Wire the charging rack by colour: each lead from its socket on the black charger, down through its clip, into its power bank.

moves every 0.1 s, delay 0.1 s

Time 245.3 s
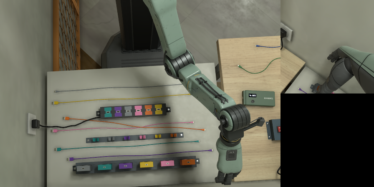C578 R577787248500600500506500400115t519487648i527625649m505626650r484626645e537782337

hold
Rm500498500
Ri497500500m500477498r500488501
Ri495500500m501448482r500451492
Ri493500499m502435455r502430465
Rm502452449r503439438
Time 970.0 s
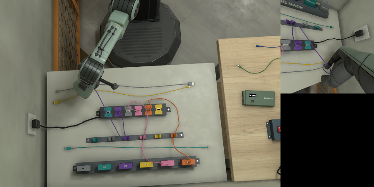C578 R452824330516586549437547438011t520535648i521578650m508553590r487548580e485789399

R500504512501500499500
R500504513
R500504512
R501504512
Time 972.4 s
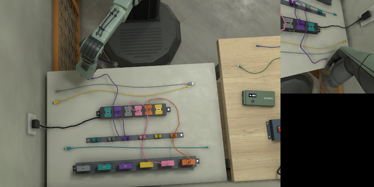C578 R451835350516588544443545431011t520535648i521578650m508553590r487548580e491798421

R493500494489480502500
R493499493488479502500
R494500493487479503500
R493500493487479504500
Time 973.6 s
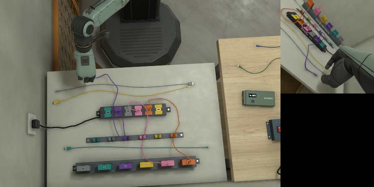C578 R443835341483598498511500401011t520535648i521578650m508553590r487548580e495801437

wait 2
Rt500499501i500503501
Rt500489502i499514502
Rt499472503i498531502
Rt500460499i499537499
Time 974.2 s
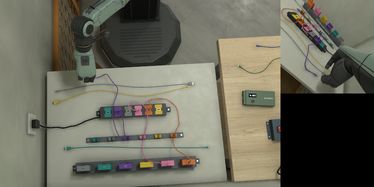C578 R443835341483598498511500401021t519529650i520586652m508553590r487548580e495801437

Rt500464497i500533496
Rt501478496
hold
hold
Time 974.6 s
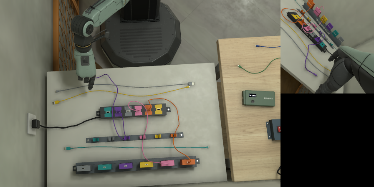C578 R443835341483598498511500401080t520489648i520624649m508553590r487548580e495801437

hold
Rt500499500
Rt500505501i500494502
Rt500509501i500490502
R500501500t500513501i500487501
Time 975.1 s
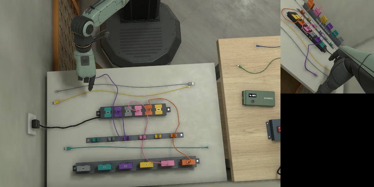C578 R443835341483598498511500401076t520491648i520620650m508553590r487548580e495801437

R500503500i500489500
R500505500t500507500i500491499
R500505500t500504499i500491500
R500504500t500502498i500490494
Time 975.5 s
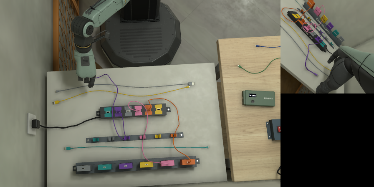C578 R443837341483598498511500401057t520503649i520604650m508553590r487548580e496802437

R500504500t499505500i500489489
R500505500t500508500i502490484
R501505500t500509496i502491486
R501505500t500510489i502491491
